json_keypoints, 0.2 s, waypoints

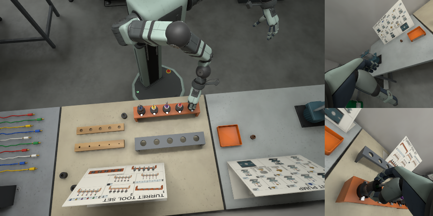R 475 -94 149, 0 0 -100, 52 -86 0, 27, tips 12 19 104, 20 58 105, 5 60 105, -8 36 47. L 430 347 354, 0 0 -100, -100 0 0, 81, tips 13 10 103, 18 -89 104, 3 -89 105, -11 -90 102. Base. Camera 664 -445 1087, -27 20 -94, 60 80 0
{"right": {"points": [475.0, -93.3, 268.5, 462.7, -73.6, 148.4, 487.1, -114.0, 148.6], "thumb": [12.3, 19.2, 104.3], "index": [19.9, 58.4, 104.9], "middle": [5.1, 59.7, 105.3], "ring": [-8.2, 36.5, 47.1]}, "left": {"points": [429.9, 347.1, 473.8, 379.4, 346.9, 353.9, 480.0, 347.0, 353.7], "thumb": [12.6, 10.3, 103.3], "index": [17.7, -89.0, 104.3], "middle": [3.4, -89.5, 105.3], "ring": [-10.5, -90.1, 102.1]}, "base": [0.0, 0.0, 0.000]}

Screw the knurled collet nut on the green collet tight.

{"right": {"points": [474.9, -94.4, 268.8, 471.7, -79.3, 148.7, 477.3, -110.6, 148.9], "thumb": [13.3, 31.2, 102.3], "index": [19.2, 53.3, 103.8], "middle": [5.1, 51.8, 103.3], "ring": [-8.2, 36.6, 47.1]}, "left": {"points": [430.1, 346.4, 474.0, 379.6, 346.3, 354.1, 480.2, 346.3, 353.9]}, "base": [0.1, 0.0, 0.000]}
